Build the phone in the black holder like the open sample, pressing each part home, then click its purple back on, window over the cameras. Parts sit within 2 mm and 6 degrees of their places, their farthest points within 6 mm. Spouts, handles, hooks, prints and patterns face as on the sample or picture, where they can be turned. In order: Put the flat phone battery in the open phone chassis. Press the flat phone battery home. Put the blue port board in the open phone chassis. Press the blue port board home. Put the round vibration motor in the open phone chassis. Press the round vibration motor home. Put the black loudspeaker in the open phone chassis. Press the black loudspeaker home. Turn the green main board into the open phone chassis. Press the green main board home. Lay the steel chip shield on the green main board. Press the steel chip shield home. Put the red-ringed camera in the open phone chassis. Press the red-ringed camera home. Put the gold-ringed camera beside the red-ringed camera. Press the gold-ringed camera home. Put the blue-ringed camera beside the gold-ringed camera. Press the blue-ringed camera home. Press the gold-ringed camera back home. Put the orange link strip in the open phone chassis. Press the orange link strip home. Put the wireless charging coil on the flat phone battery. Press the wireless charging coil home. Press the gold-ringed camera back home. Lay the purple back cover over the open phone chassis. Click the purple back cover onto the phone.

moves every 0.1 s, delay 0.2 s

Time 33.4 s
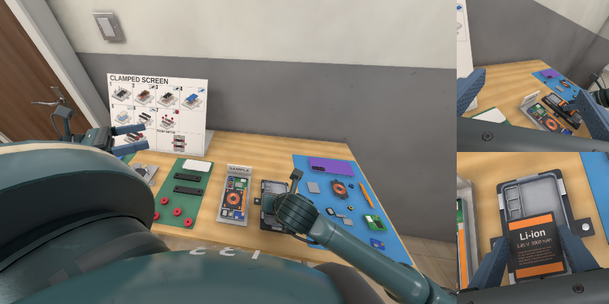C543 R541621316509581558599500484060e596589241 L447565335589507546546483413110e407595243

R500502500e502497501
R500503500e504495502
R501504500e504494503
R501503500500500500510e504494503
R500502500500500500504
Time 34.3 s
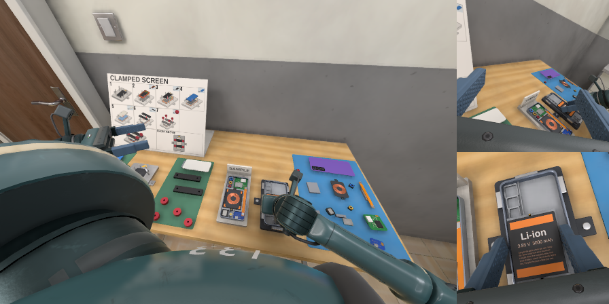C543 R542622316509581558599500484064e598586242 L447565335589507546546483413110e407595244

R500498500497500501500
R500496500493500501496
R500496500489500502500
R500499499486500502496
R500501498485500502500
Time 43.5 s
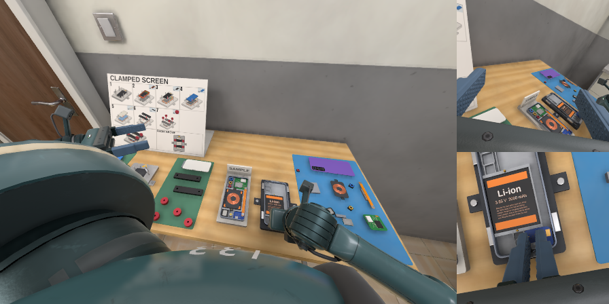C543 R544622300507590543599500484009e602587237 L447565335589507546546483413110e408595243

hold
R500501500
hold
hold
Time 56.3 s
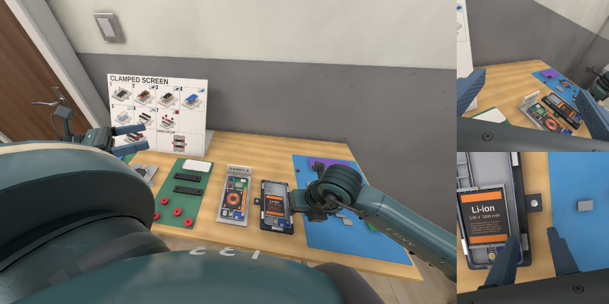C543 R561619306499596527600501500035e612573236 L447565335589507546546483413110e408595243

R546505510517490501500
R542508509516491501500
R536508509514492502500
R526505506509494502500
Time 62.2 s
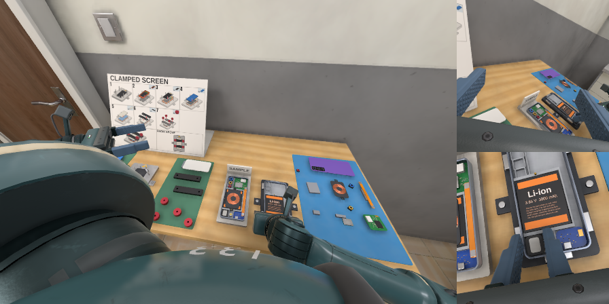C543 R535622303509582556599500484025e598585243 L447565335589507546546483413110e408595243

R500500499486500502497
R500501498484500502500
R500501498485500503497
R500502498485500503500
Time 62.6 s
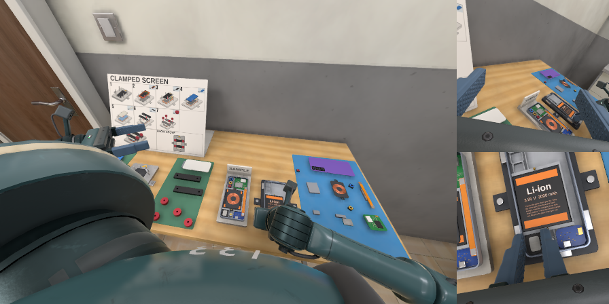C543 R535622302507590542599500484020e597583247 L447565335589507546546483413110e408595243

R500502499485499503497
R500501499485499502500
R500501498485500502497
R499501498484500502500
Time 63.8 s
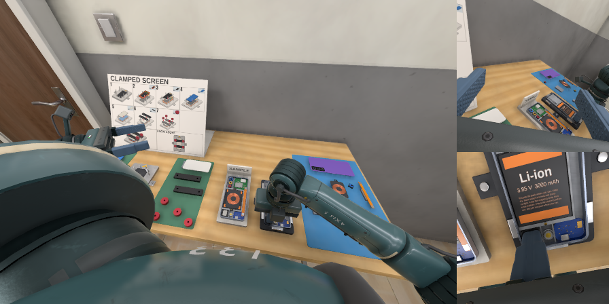C543 R535624302499600500599501484000e592580254 L447565335589507546546483413110e408595244

hold
hold
R500509498
R500500500
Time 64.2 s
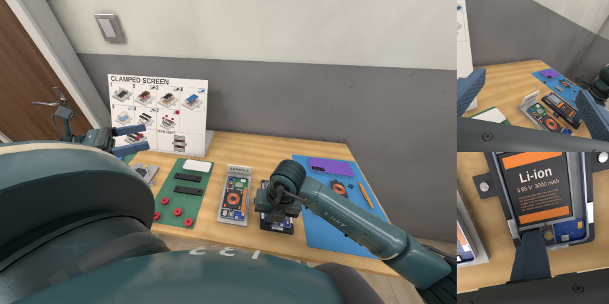C543 R535625302499600501599501484000e592580254 L447565335589507546546483413110e408595244

R500496500
R500493500500500500536
R502490500501499500500
R505488500502497500500e510487502
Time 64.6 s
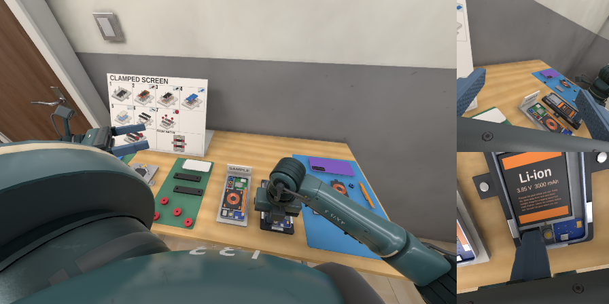C543 R535623301500600499599500484000e591579254 L447565335589507546546483413110e407595244

R513490500503493500500e519482499
R521493501505488500500e523484492
R526497500506485500500
R529499500506483500500
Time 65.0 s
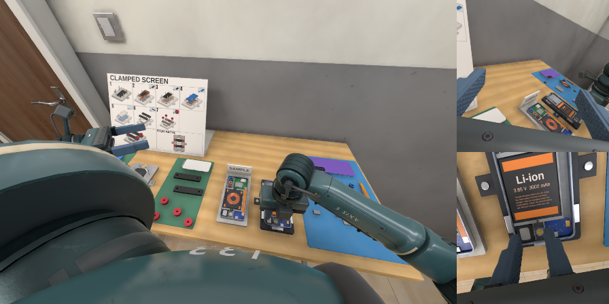C543 R540619301500600504600501494036e598574253 L447565335589507546546483413110e407595243

R530500500506482500500
R530499500507482500500
R529499500507483501500
R529500500506483502500
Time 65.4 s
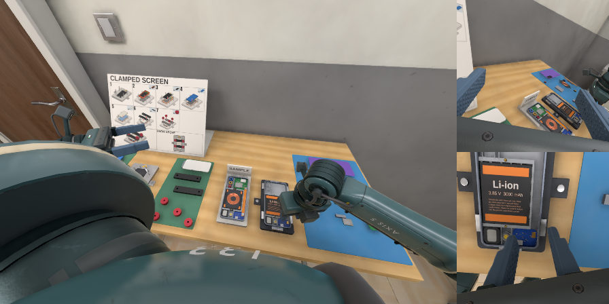C543 R552618301497599513598500520036e609571244 L447565335589507546546483413110e408595243

R530500500506482502500
R530500499506482502500
R529500499506483503500
R529500499505483503500
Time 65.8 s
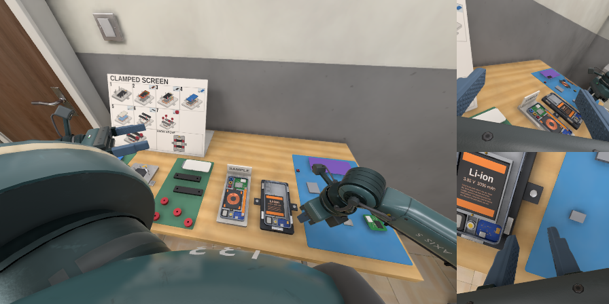C543 R564618301490597520590500544036e618568232 L447565335589507546546483413110e408595243

R530500499505482503500
R530499499505482504500
R530500499505482504500
R530500499505483504500
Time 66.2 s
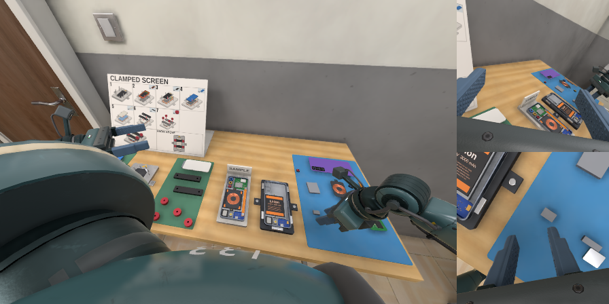C543 R577618300479595524576501565036e623566221 L447565335589507546546483413110e408595243

R530500499504483505500
R530500498504482505500
R530500498504482505500
R530500498503482506500
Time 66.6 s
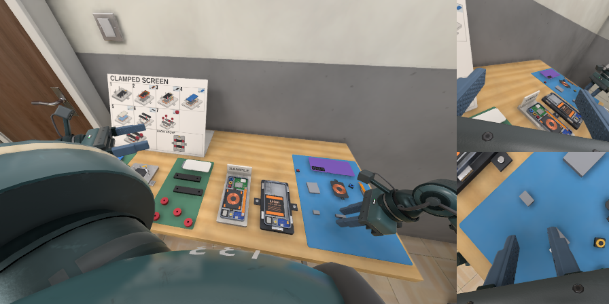C543 R589618300466591523558500582036e625564214 L447565335589507546546483413110e408595243

R530500499503482506500
R530501499503482506500
R530503499502482506500
R529505499502482506500
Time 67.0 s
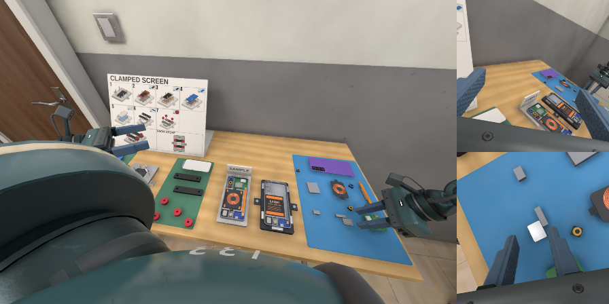C543 R602618299453587517535500594036e625565215 L447565335589507546546483413110e408595243

R528506499502483505500
R525506499501485504500
R517504499500490503500
R509502500500495502500
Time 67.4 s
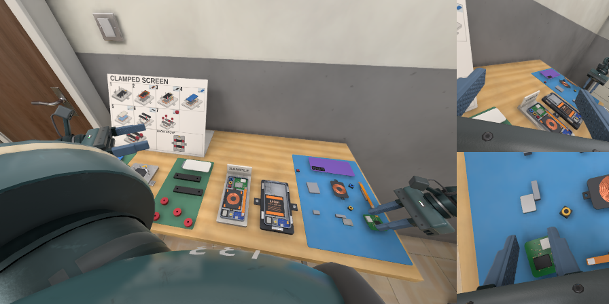C543 R614620299443582507511500599036e622565225 L447565335589507546546483413110e408595243

R504501499
R502500500500499500500
hold
hold
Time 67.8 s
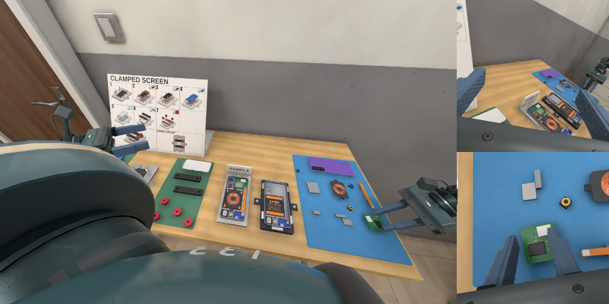C543 R617620299441581504507500600036e621565228 L447565335589507546546483413110e408595243

R500505500500500500497
R500509500
R499510500500500500497
R499508501500500499497
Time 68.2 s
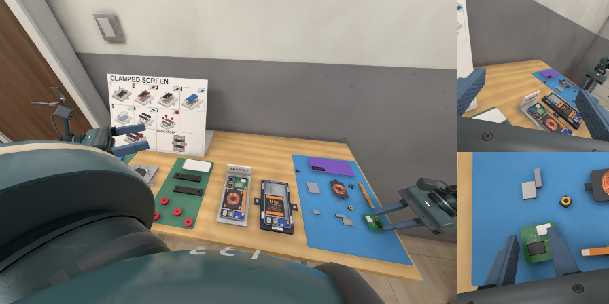C543 R617622299441581504506500600033e620565229 L447565335589507546546483413110e408595243

R500506500500500500497
R500504500
R500502500
hold
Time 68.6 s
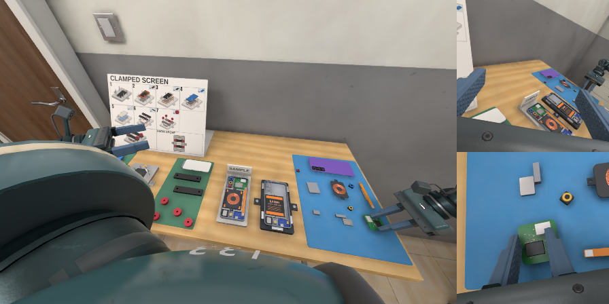C543 R617625299441581504506500600029e620566229 L447565335589507546546483413110e408595243

R500501500500500499497
hold
R500501500500500500497
hold
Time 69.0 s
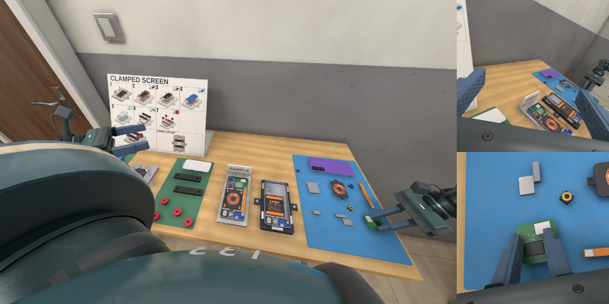C543 R617625299442581504506500600026e620566229 L447565335589507546546483413110e408595243

R500501500500500500497
hold
R500501500500500500497
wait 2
R500497500
R499492500
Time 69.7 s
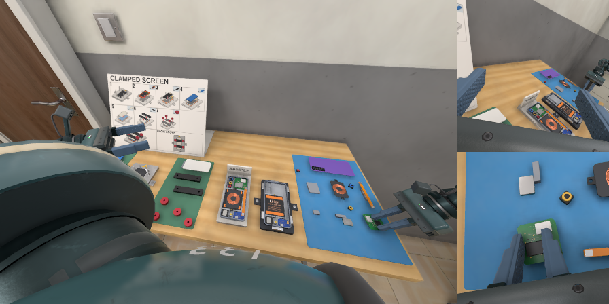C543 R617625299442581504506500600022e620566229 L447565335589507546546483413110e408595243

R498486501500502500500
R495484502500504500500
R488487506500508500500
R481491509500513500500
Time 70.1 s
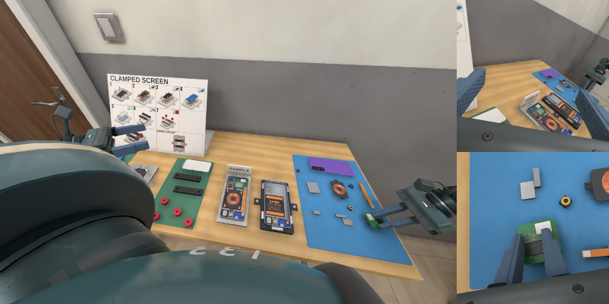C543 R615620299442581505509500600022e621565227 L447565335589507546546483413110e408595243

R475496512500517500500
R473498513500519500500
R473499514500519500500
R472500513501519501500
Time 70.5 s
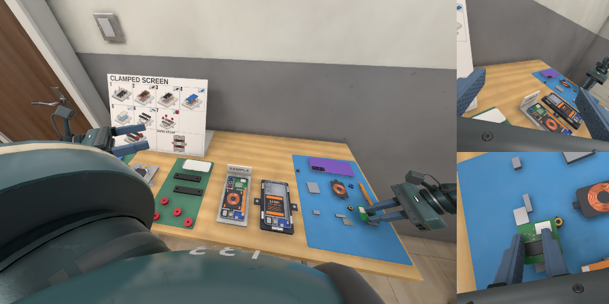C543 R606618304445581518531500595022e623566221 L447565335589507546546483413110e408595243

R473500513501519501500
R472500513500519500500
R473499514500519500500
R472500513500519500500
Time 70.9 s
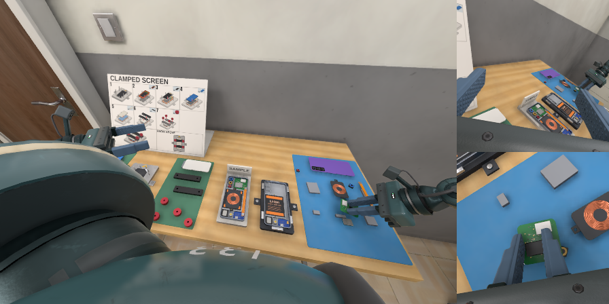C543 R594618310452581533555500583022e623568217 L447565335589507546546483413110e408595244

R473500513500519500500
R473500513500519500500
R473500513500520501500
R472500513500520501500
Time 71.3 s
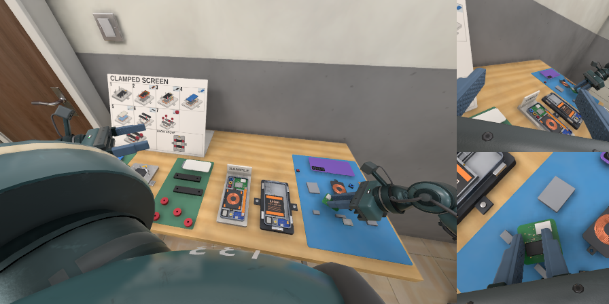C543 R583618315462581544576499565022e622569218 L447565335589507546546483413110e408595243

R473500513500520500500
R473500513500519500500
R473499513500519501500
R474499513500519501500
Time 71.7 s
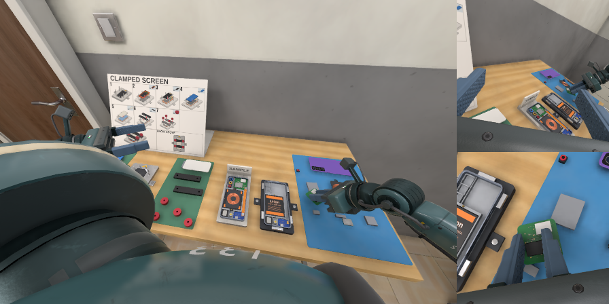C543 R571618320476581553591500542022e619572225 L447565335589507546546483413110e408595243

R473500512500520500500
R473502512500520500500
R473504512500520500500e474513528
R474506512500519500500
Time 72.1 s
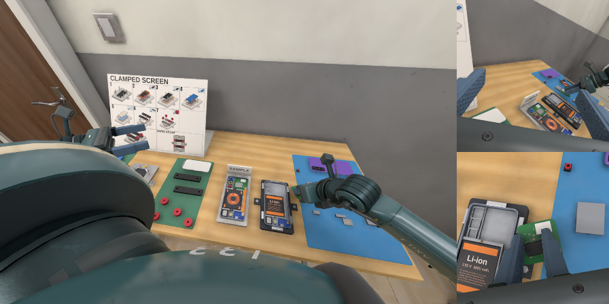C543 R560618326491581557599500515022e610578235 L447565335589507546546483413110e408595243

R475508511500518500500
R478507509500516500500
R485505506500511500500
R492503503500506500500
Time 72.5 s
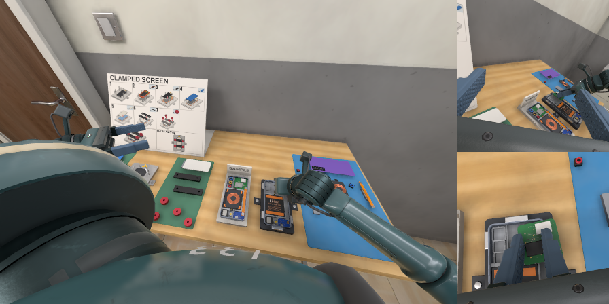C543 R549620330506582558599500489022e598583245 L447565335589507546546483413110e407595243

hold
hold
hold
R500501501
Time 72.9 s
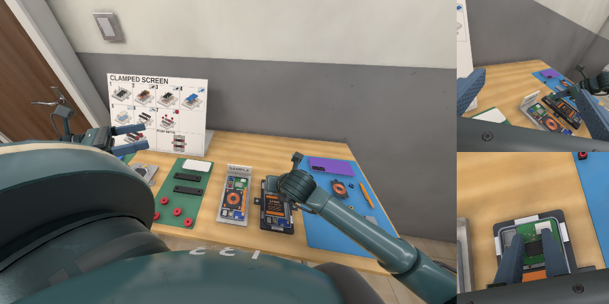C543 R547621331509582557599500484022e595584247 L447565335589507546546483413110e407595244

R500503500501500501500
R500504500
R501504500500500500505
hold
hold
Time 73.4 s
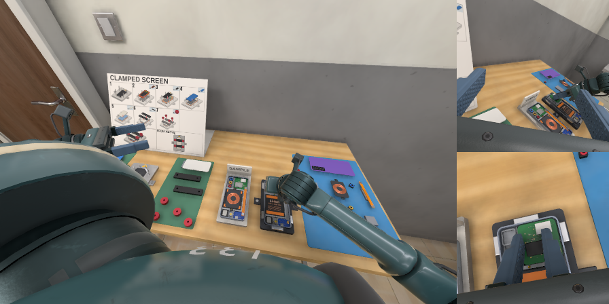C543 R547622331509581558599501484022e595585247 L447565335589507546546483413110e407595244

hold
R500498500497500501500
R500495500492500502497
R499495499487500502500
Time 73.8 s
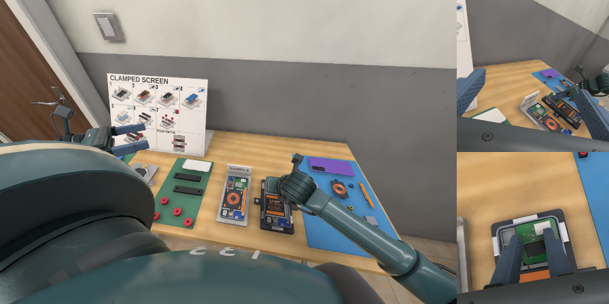C543 R548623331509581557599501484027e595584247 L447565335589507546546483413110e407595244

R499498497483500503497
R499501497481500503500
R499502497481500503497
R499501497481500503500
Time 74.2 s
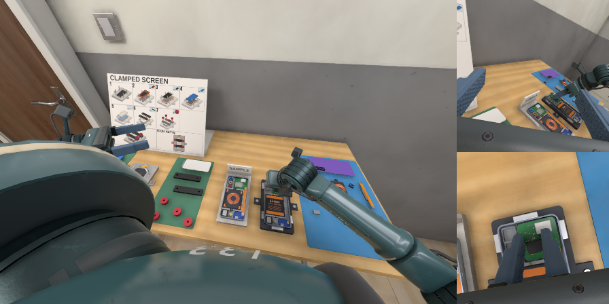C543 R547621331506591540599501483021e592580253 L447565335589507546546483413110e407595244

R500501496481500503497
R500501497481499503500
R499502497482499503497
R499501498489500502500
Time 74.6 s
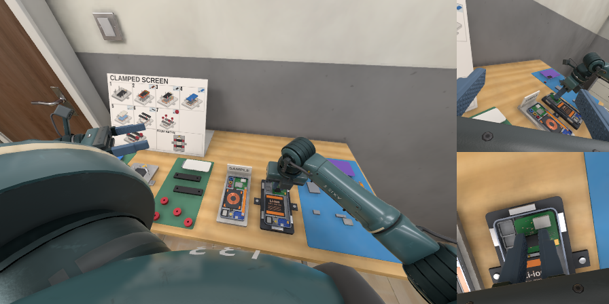C543 R547622329502599513599501483015e585575260 L447565335589507546546483413110e407595244

R500501499496501501497
hold
hold
R500503500
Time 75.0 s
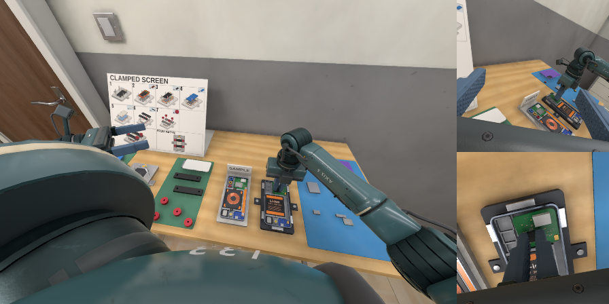C543 R547622329499600499599501483008e582573263 L447565335589507546546483413110e407595244

R501507500
R501511499
R501515498
R501518497
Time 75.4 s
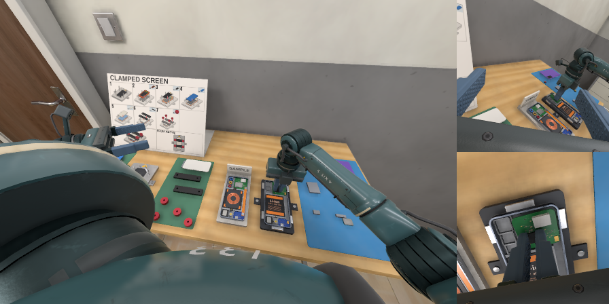C543 R547623329499600500599501483008e582574263 L447565335589507546546483413110e407595244

R501519497
R501520497
hold
R501520497498500500500
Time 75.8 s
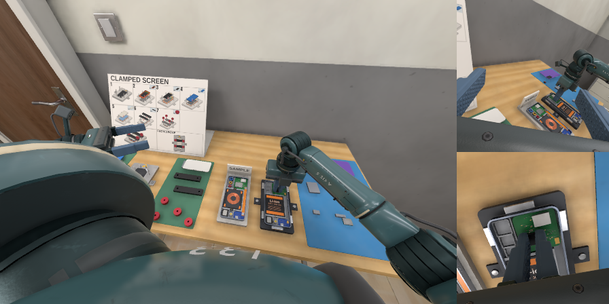C543 R547625329499600501599501483008e583575263 L447565335589507546546484413110e408595244

hold
R501518497
R501509498
R501499500
R501495500
